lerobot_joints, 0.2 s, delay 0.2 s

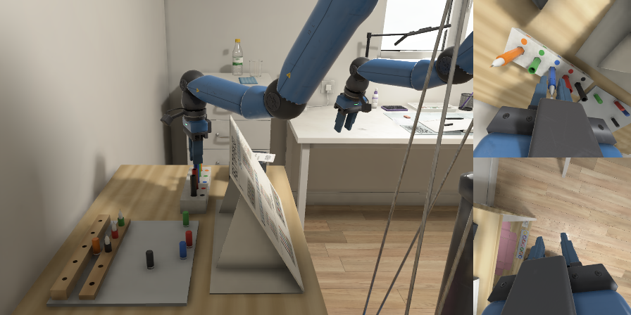R joints -28 40 47 -4 -69 3, 657 81 952, 30 9 -95, 43 -90 5, 34. L joints 47 24 72 0 -96 -115, 423 578 921, 0 0 -100, -93 -38 0, 23. Torso joints 804. Base. Camera -696 461 1345, 94 0 -35, 0 -100 1
{"right_j1.pos": -28.4, "right_j2.pos": 40.4, "right_j3.pos": 47.0, "right_j4.pos": -3.7, "right_j5.pos": -69.2, "right_j6.pos": 3.0, "right_grip.pos": 37, "left_j1.pos": 46.6, "left_j2.pos": 23.7, "left_j3.pos": 71.8, "left_j4.pos": 0.1, "left_j5.pos": -95.7, "left_j6.pos": -114.6, "left_grip.pos": 24, "t1.pos": 803.9, "forward.pos": 0.0, "left.pos": 0.0, "turn_left.pos": 0.0}

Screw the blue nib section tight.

{"right_j1.pos": -28.4, "right_j2.pos": 40.4, "right_j3.pos": 47.0, "right_j4.pos": -3.7, "right_j5.pos": -69.2, "right_j6.pos": 3.0, "right_grip.pos": 37, "left_j1.pos": 46.7, "left_j2.pos": 23.5, "left_j3.pos": 72.2, "left_j4.pos": 0.2, "left_j5.pos": -95.7, "left_j6.pos": -62.8, "left_grip.pos": 24, "t1.pos": 803.9, "forward.pos": 0.0, "left.pos": 0.0, "turn_left.pos": 0.0}
